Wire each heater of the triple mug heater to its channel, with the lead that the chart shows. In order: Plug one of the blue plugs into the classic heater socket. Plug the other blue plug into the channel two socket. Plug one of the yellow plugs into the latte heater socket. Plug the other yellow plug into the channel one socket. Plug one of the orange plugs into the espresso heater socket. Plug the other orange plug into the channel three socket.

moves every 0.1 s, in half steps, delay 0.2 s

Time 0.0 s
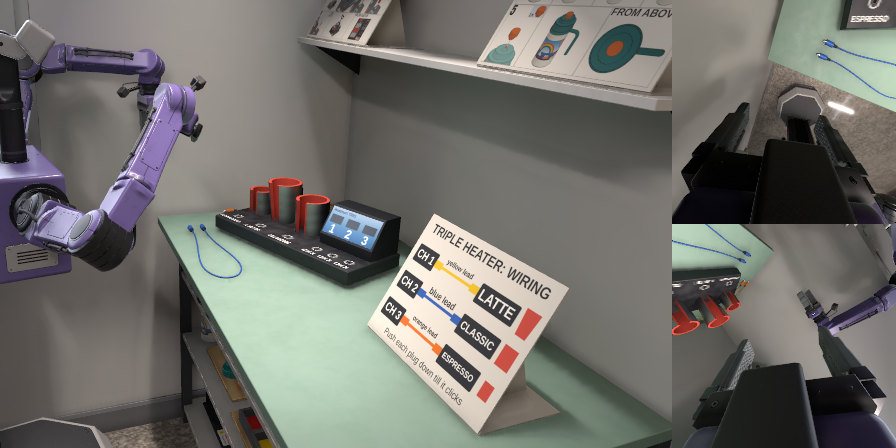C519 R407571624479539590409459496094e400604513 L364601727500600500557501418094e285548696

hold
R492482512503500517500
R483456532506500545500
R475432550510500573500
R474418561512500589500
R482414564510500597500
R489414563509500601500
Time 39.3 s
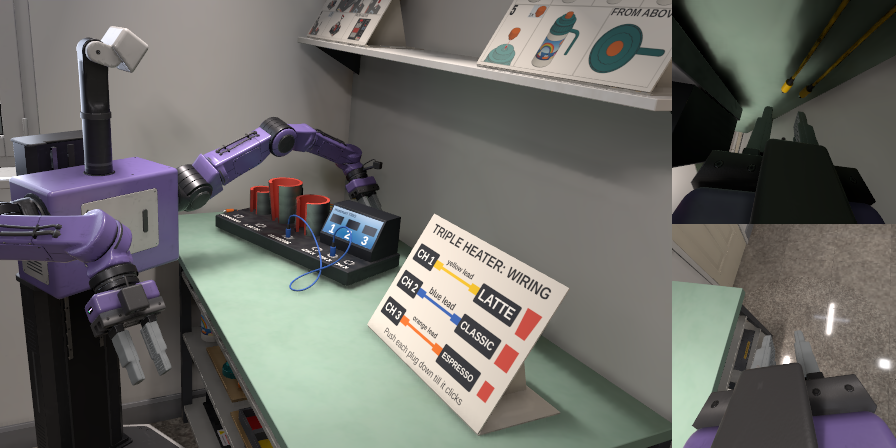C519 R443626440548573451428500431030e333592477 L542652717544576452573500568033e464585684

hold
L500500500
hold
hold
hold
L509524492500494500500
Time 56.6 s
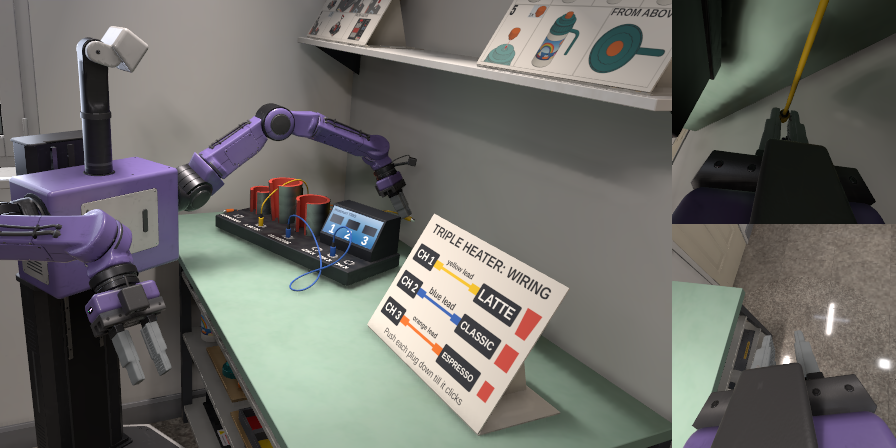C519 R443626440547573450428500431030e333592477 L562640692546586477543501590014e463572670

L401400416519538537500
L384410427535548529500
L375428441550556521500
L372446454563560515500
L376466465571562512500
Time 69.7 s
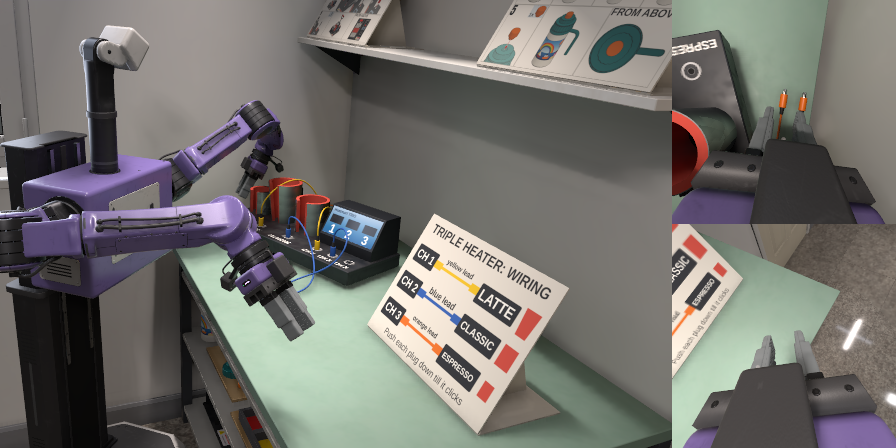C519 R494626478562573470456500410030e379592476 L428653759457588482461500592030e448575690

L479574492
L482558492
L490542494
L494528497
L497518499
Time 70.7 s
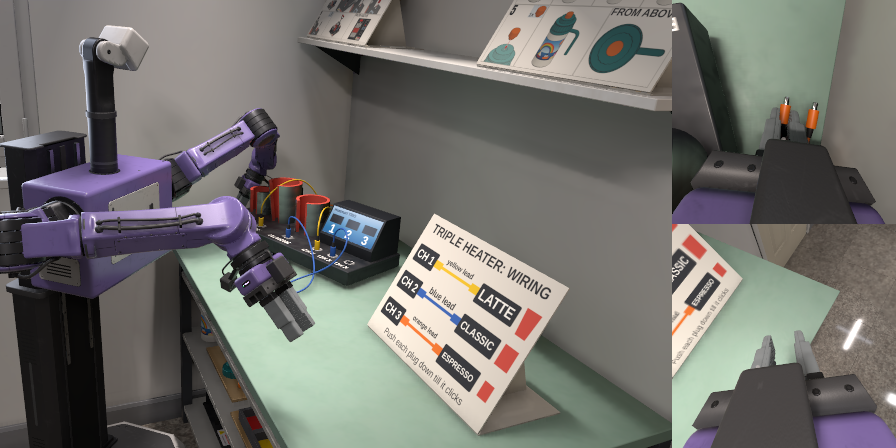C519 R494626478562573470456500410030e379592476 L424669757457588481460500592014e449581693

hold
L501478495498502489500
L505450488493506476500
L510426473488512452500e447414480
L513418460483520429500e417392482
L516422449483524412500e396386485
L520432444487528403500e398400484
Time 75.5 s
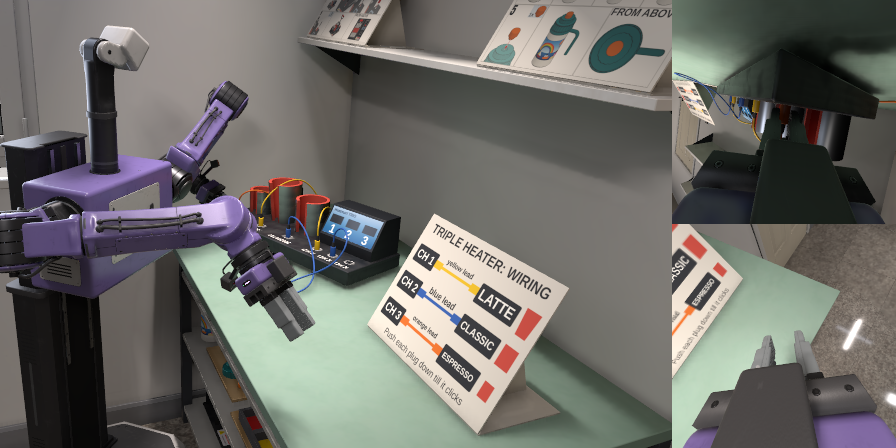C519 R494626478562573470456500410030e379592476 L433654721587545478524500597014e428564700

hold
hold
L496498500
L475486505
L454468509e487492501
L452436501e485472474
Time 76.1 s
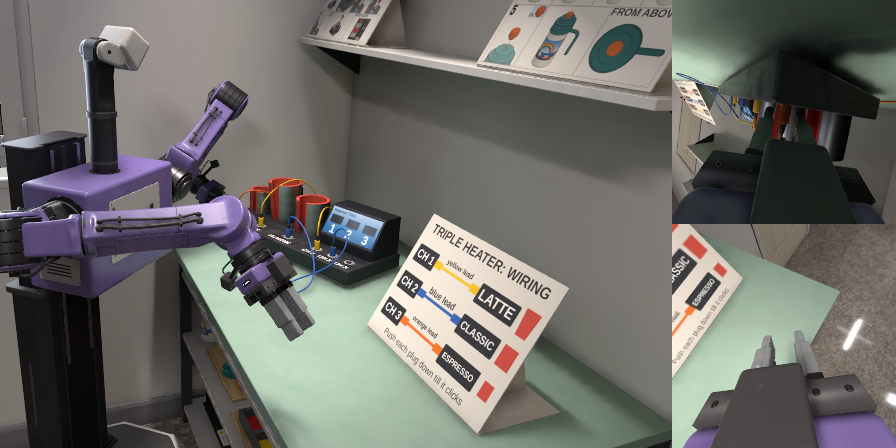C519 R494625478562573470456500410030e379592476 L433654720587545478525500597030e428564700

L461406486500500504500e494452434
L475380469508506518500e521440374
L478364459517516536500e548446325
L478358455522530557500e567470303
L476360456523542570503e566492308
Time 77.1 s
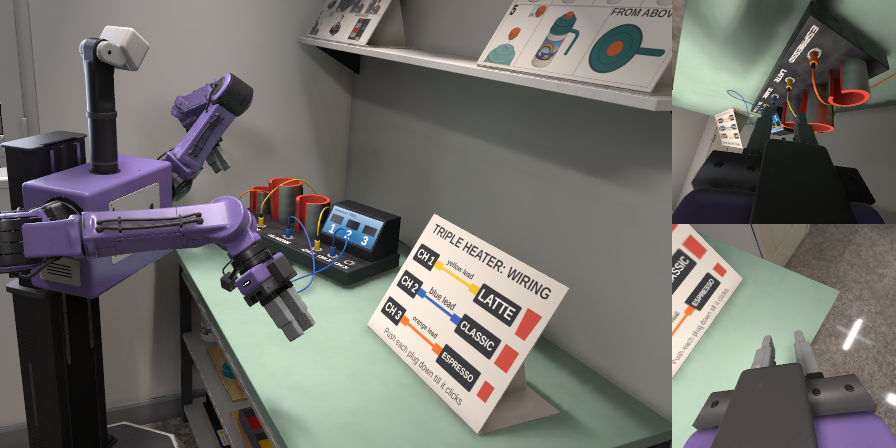C519 R494626478562573470456500410030e379592476 L421617712552579468549503587033e436555660

L472406528487590552500
L479442554483592542500e499498557
L484478575483594533500
L489514583481592523500
L494536585481590516504
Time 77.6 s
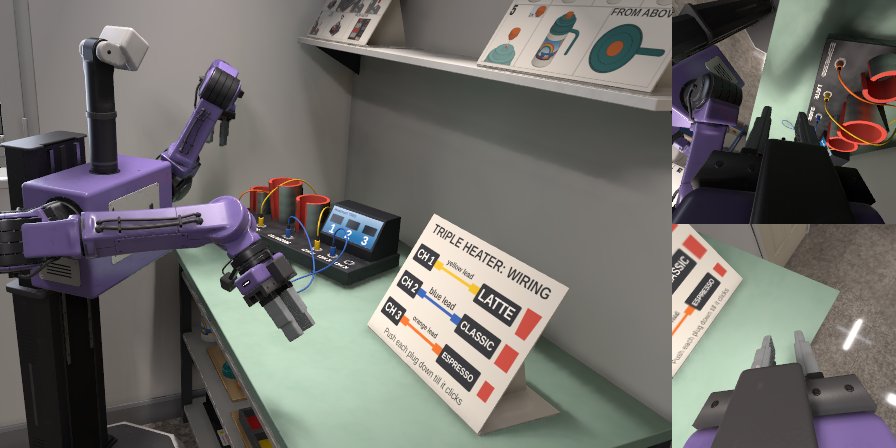C519 R494626478562573470456500410030e379592476 L416598713497587451580531551036e429551657

L497550581481588507500
L498556580484588500500
L499564582487590494500
L504572586488592488500
L506580589489596486500
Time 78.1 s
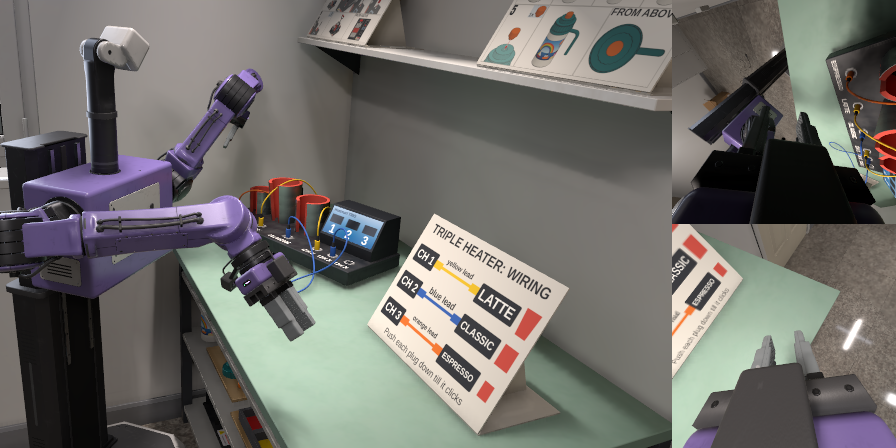C519 R494626478562573470456500410030e379592476 L414603728460579454590543496040e437557670

L510588592491600484500e501504521
L513594592488604484500e500504519
L513600590487604487500e497504523
L516606586481604491500
L518612582475604496500
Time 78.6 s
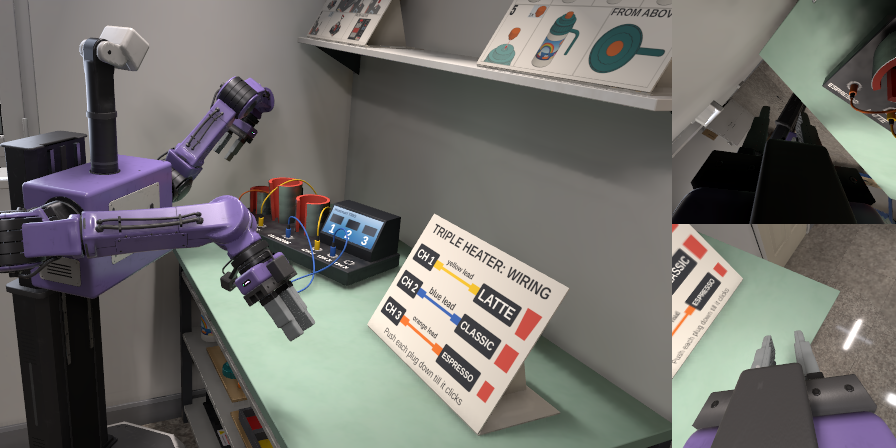C519 R494625478562573470456500410030e379592476 L415617744446581476575533443040e437558675

L520616577466600501500
L520618569462596506500
L521616560461584509500
L520608549464570510500
L515580533472548507500
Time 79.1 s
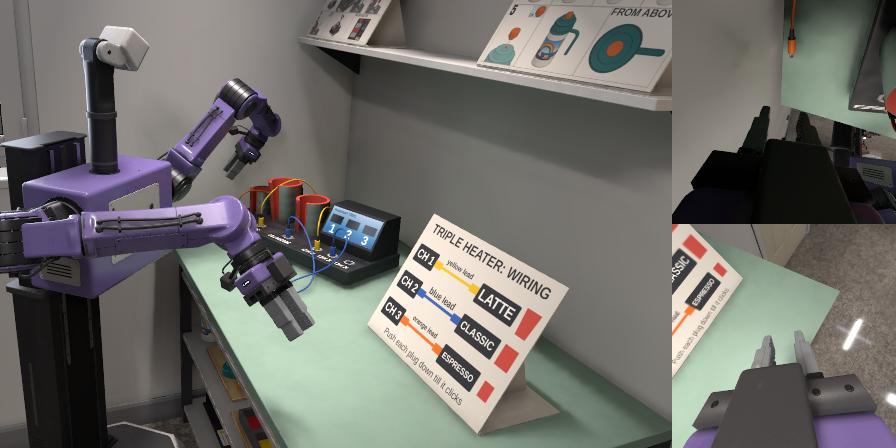C519 R494626478562573470456500410030e379592476 L418637759440580499525517405040e437561683

hold
L504524507
hold
hold
hold
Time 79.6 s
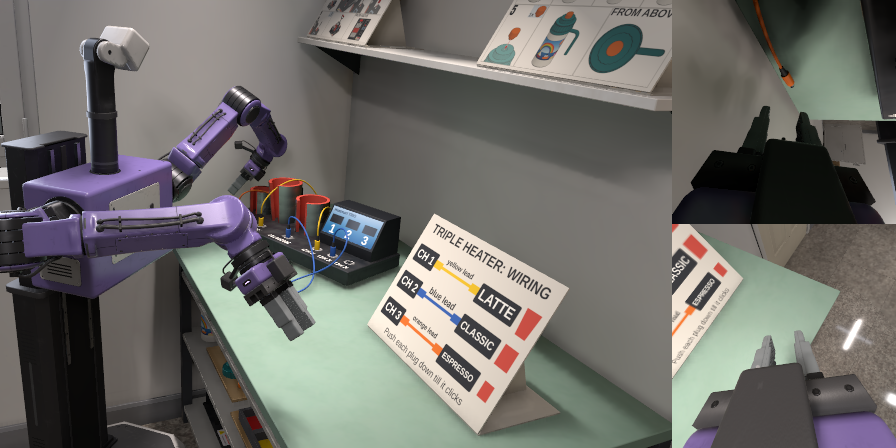C519 R494625479562573470456500410030e379592476 L421651766437578504494500400040e437566692

hold
hold
hold
L497526502
L493554504
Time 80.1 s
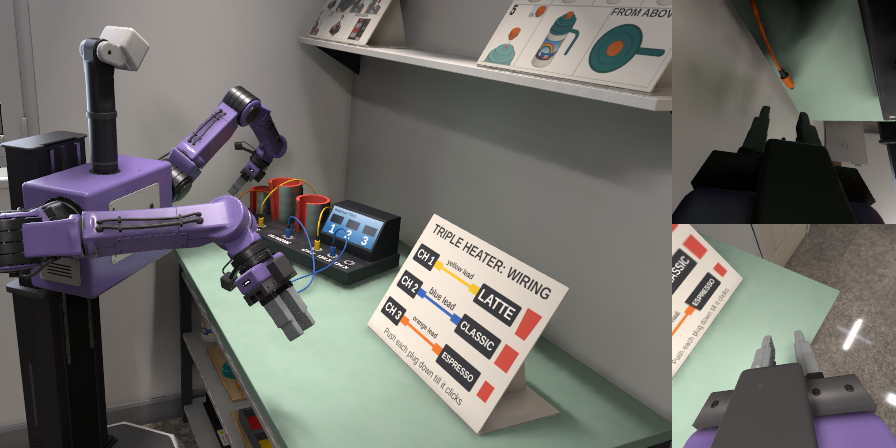C519 R494626478562573470456500410030e379592476 L421651766437578504493500400040e437567693

L490578506
L488586507
L487574505
L488558503
L489540502
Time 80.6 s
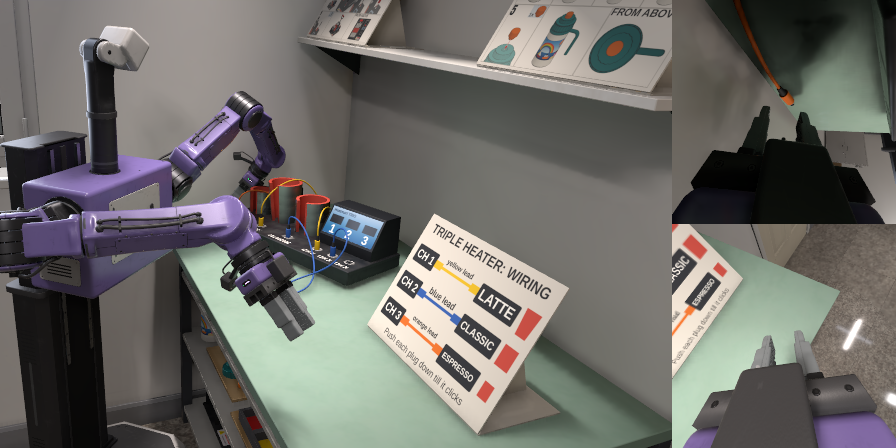C519 R494626479562573470456500410030e379592476 L419662766437578504493500400040e439570696

L491530501
hold
L497510499503500501460
hold
hold
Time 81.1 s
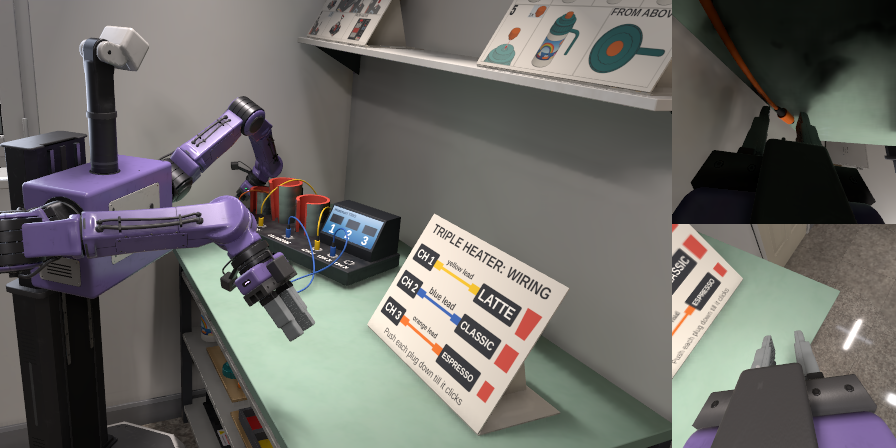C519 R494626478562573470456500410030e379592476 L417669767437578504493500400040e440574699

L500504500500500500500
hold
hold
hold
hold
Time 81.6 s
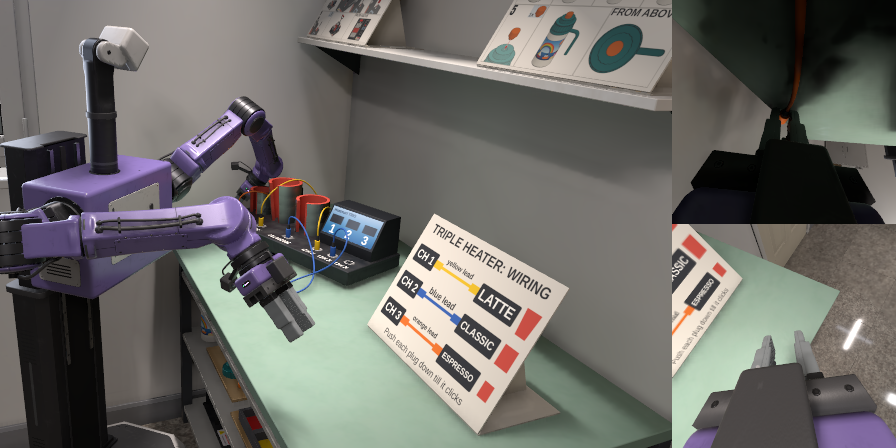C519 R494626478562573470456500410030e379592476 L417669766437578504493500400014e440575699

hold
hold
Le481490511
Le465484523
Le448478533
L498504501e438478537
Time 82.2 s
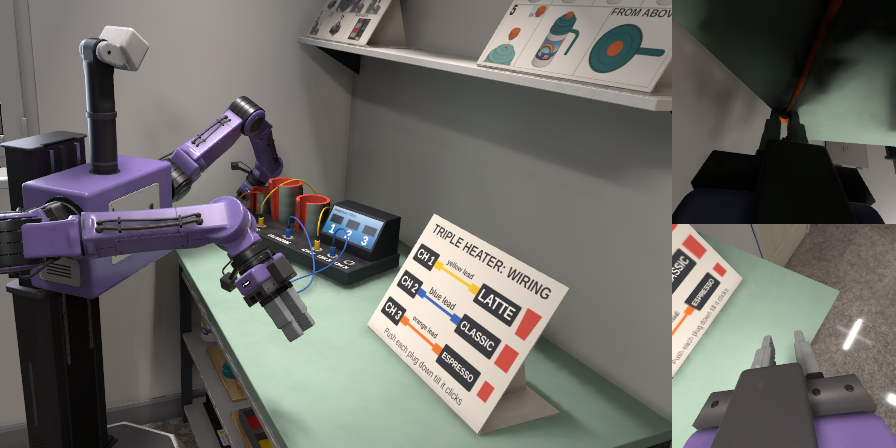C519 R494626478562573470456500410030e379592476 L417669766437577505493500400014e440574699

Le433482540
L500490500e438480529
L501462497e450470509
L501428495
L503394489
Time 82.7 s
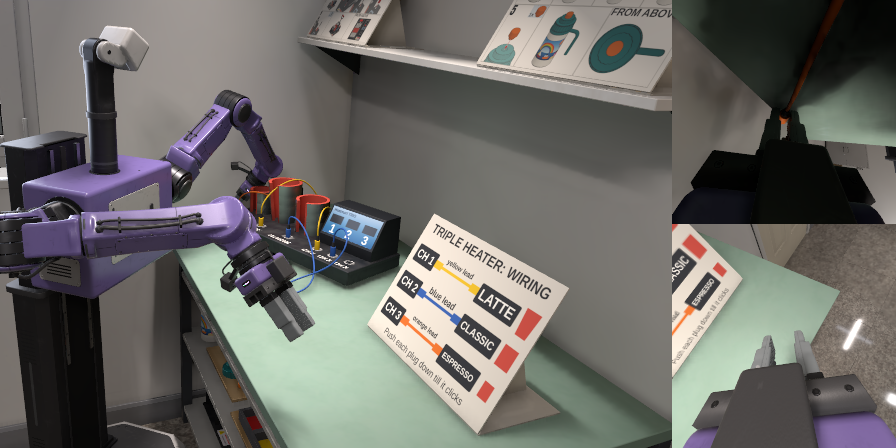C519 R494626478562573470456500410030e379592476 L417669767437578505493501400014e430571705

L506370483501498502500
L510354478501496502500
L517344474500492504500
L526340469500490507500e492456435
L535340461501488509500e505468437
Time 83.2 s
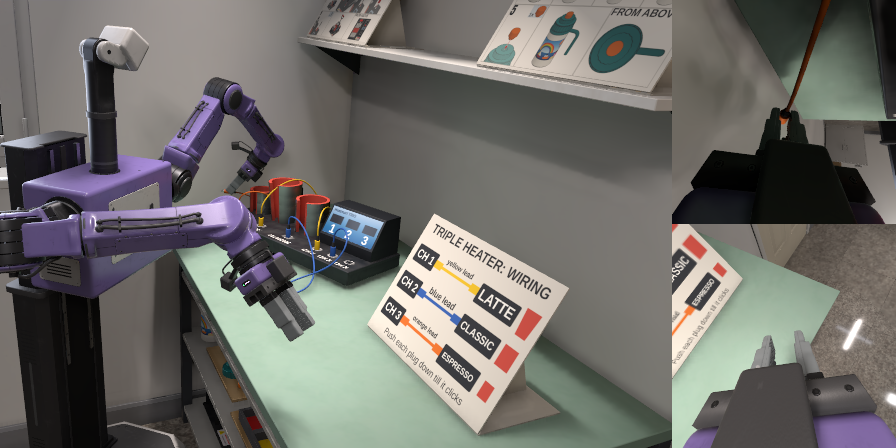C519 R494626478562573470456500410030e379592476 L419648764437578505494502400014e424561699

L548344451501488513500e517478439
L563354442500486516500
L580370432501484518500
L594390419502482520500
L602410405502480520500
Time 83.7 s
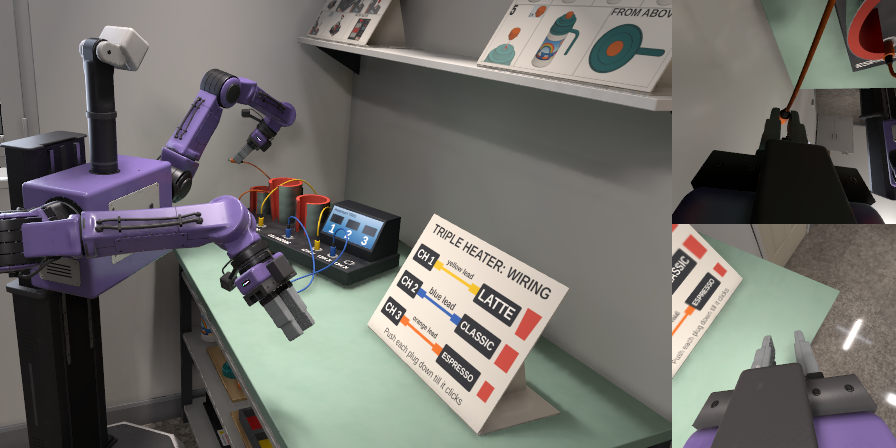C519 R494625478562573470456500410030e379592476 L426619756432573501501502400014e424554686

L599432388503480521500
L585458369505480520500
L561486355509480520500
L530516346515480517500
L511534342518480515500
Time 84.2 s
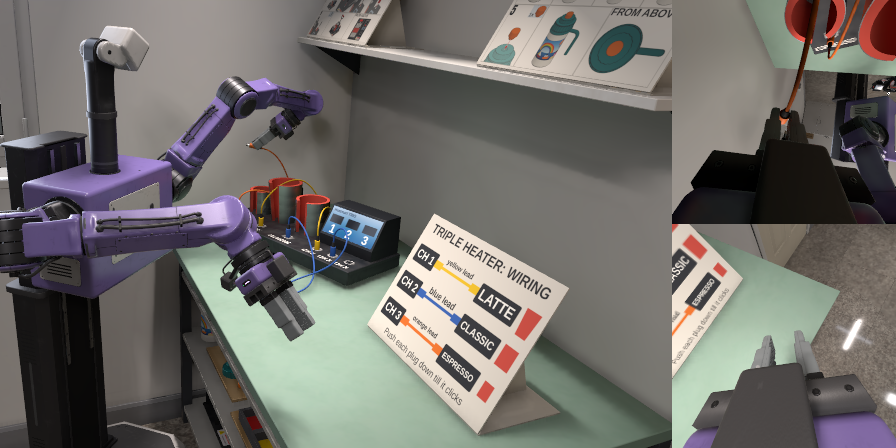C519 R494626479562573470456500410030e379592476 L443604738424564494513506401014e437558673

L513536341524480509500
L530526343528482504500
L554512347533484497500
L574500354539488491500e482524387
L588492362544490484500e463502417
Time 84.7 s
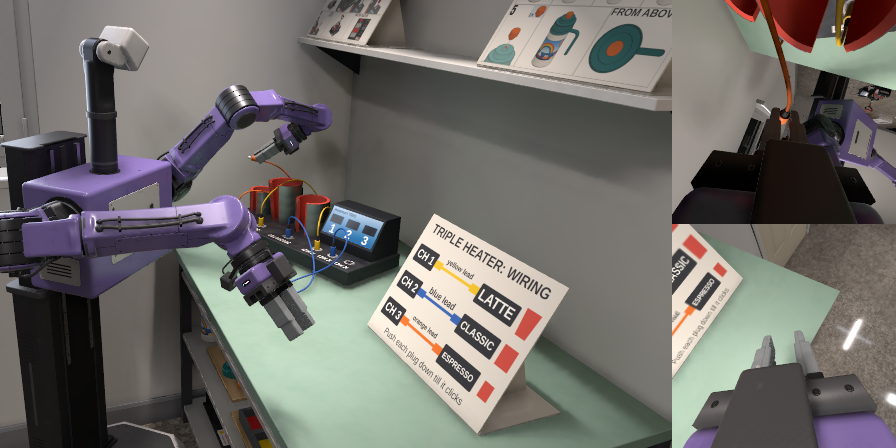C519 R494625478562573470456500410030e379592476 L448609709420560494523522405014e441561649

L598486368550492475500e448480447
L604480374554492466500e442466472
L609474378557492459500e442464485
L613470380559492451500e449468493
L618468382560492444500e461476497
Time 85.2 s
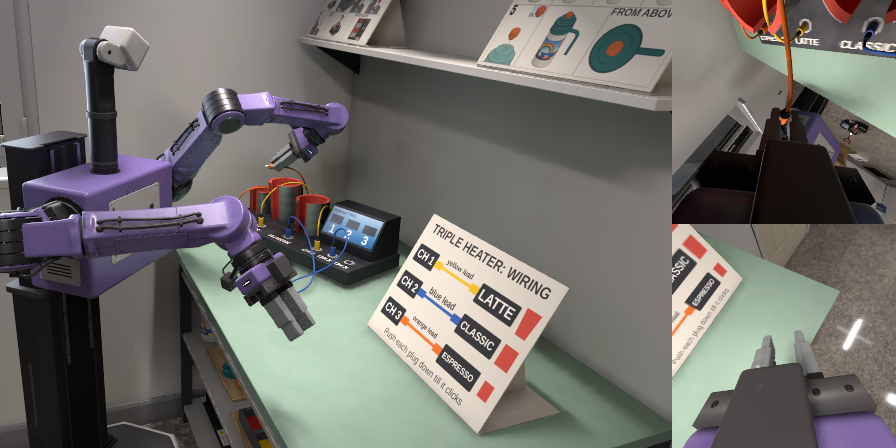C519 R494626478562573470456500410030e379592476 L465607684428569510532546417014e435561633

L622466384561492438500e472484500
L626470386560490432500e487494498
L627476385558490429500e499506491
L628488387553490425500e513518483
L612500399544492432500e519522482
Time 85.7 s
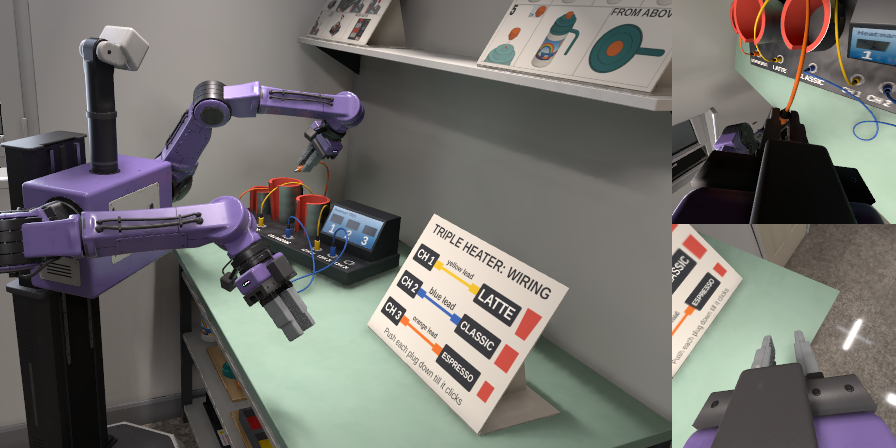C519 R494626478562573470456500410030e379592476 L487601663454580538554559441014e428557632

L579506430528494453500
hold
hold
L505502497501500495500
hold
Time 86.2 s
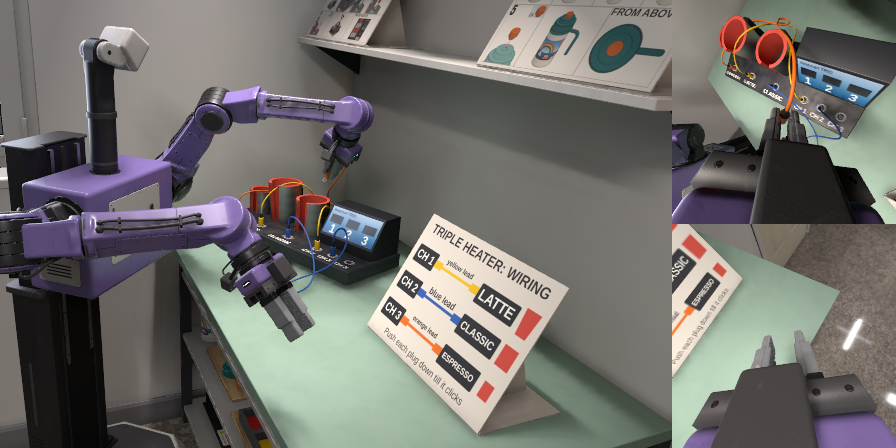C519 R494626478562573470456500410030e379592476 L503601649478580555575550456014e431560629

L501500497
hold
hold
hold
hold
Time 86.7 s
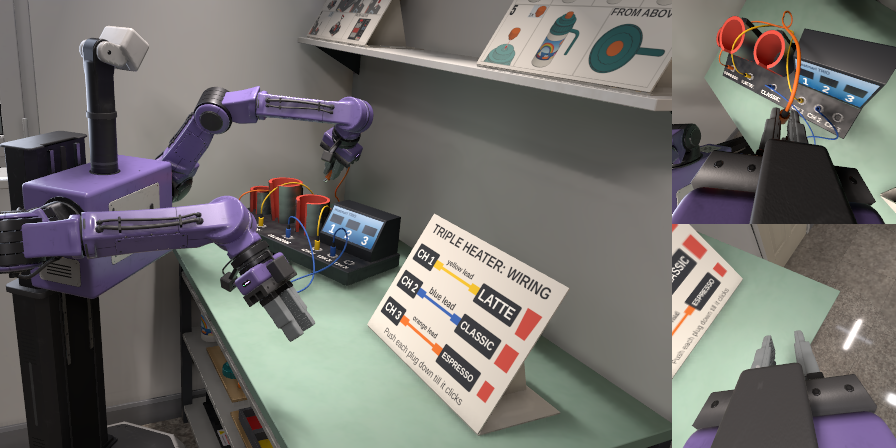C519 R494626478562573470456500410030e379592476 L503601648480581556576549456014e431560629

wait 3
L522526487508496486500e510506501
L547554473516492472500e522514498
L571584458525488455500e531526493
L582600450529486443500e535534484
L582610447530486436500e533540481
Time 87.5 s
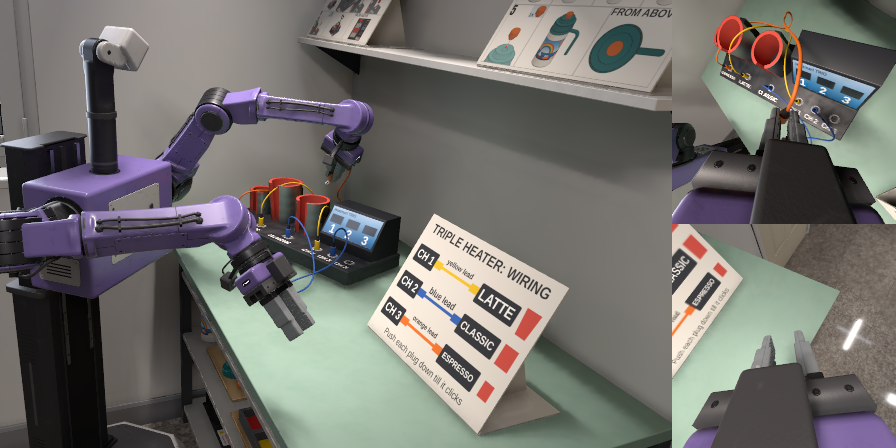C519 R494625479562573470456500410030e379592476 L505603647483580558579546459014e432561629

L576614448528486433500e531542477
L558622457522490436500e527538482
L538626466519492442500e522532487
L515622477513496455500e518520499
L497608490508498467500e512512500
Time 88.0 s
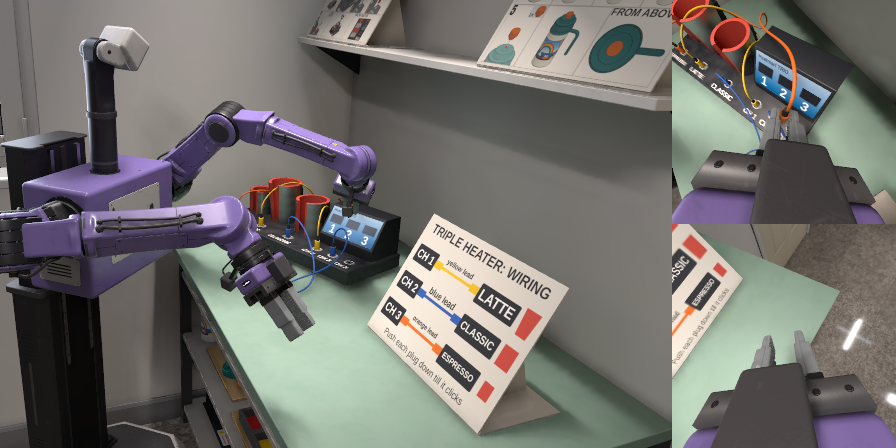C519 R494626478562573470456500410030e379592476 L520623638505570571595520474014e439569626

L483592498504500479500e506506499
L479574503
L481550504
hold
hold
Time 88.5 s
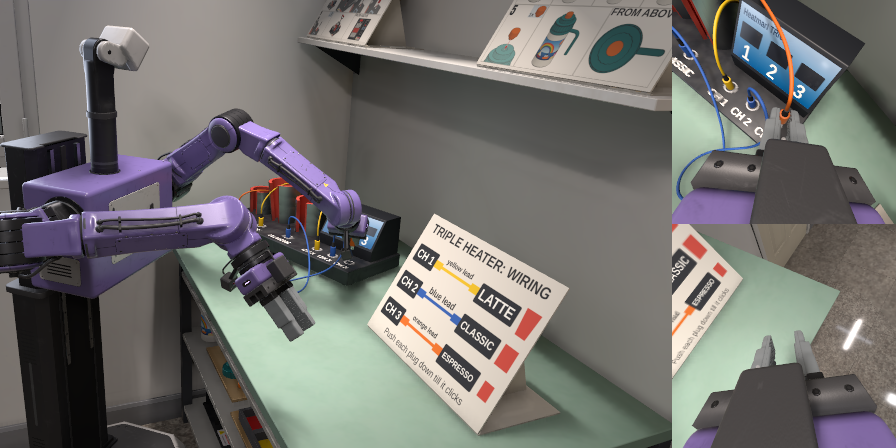C519 R494626478562573470456500410030e379592476 L520643636518563576597500476014e441571625

hold
hold
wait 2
L503510505
L504520511
L504528511
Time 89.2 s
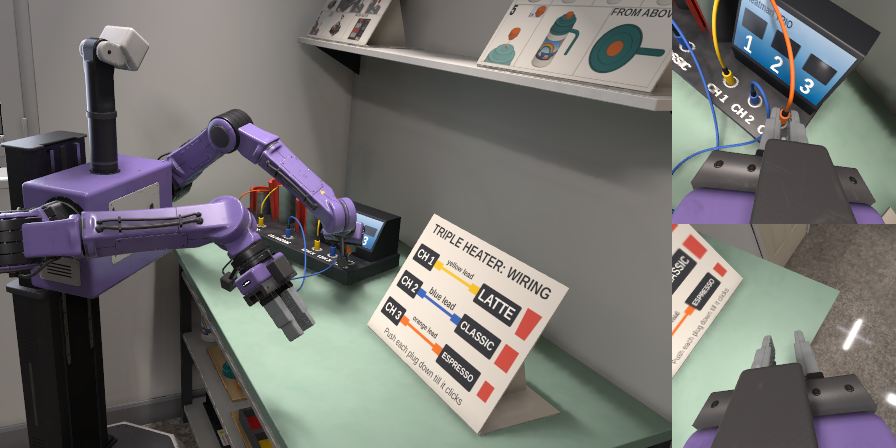C519 R494626478562573470456500410030e379592476 L519646636519563575597500476014e441572625

L502528508
L500524504
L500522500
L500520500
L500522500
